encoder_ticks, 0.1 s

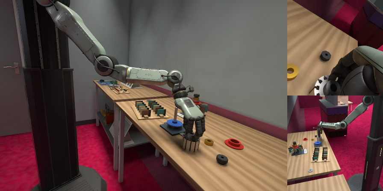R joints -35 36 53 -32 -68 67, 711 331 69, 4 7 -100, 91 -42 0, 25, tips 19 32 148, 31 78 149, 8 75 149, -13 48 76. Torso joints 768. Base. Camera 923 -235 372, -66 71 -24, 73 69 6
1654,2460,2653,1688,1273,2815,25,19,32,148,31,78,149,8,75,149,-13,48,76,768,0,0,2048

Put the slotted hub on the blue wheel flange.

1654,2461,2657,1689,1270,2812,10,21,53,142,30,66,147,7,65,145,-13,48,74,768,0,0,2048
